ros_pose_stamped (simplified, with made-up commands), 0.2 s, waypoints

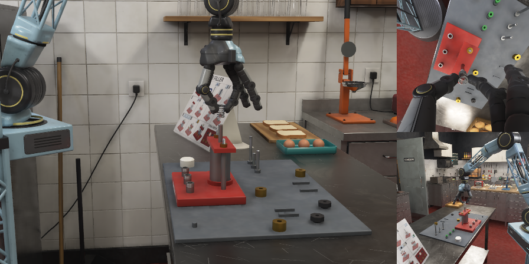R 438 -478 257, 0 0 -100, 97 -23 0, 16, tips 0 -20 176, 30 99 175, 0 19 178, -30 100 175. Base. Camera -505 -1506 465, 63 75 -20, 77 -64 0
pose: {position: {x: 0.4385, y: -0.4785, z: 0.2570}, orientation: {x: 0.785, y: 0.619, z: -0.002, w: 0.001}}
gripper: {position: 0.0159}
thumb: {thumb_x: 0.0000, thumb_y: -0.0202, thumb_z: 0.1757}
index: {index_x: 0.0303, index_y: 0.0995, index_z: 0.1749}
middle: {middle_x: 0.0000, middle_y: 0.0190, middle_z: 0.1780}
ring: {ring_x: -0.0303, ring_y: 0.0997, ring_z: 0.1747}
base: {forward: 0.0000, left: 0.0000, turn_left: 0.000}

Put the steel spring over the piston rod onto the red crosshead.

pose: {position: {x: 0.4377, y: -0.4791, z: 0.2449}, orientation: {x: 0.785, y: 0.619, z: -0.002, w: 0.001}}
gripper: {position: 0.0014}
thumb: {thumb_x: 0.0000, thumb_y: -0.0144, thumb_z: 0.1739}
index: {index_x: 0.0303, index_y: 0.0994, index_z: 0.1750}
middle: {middle_x: 0.0000, middle_y: 0.0093, middle_z: 0.1749}
ring: {ring_x: -0.0303, ring_y: 0.0995, ring_z: 0.1749}
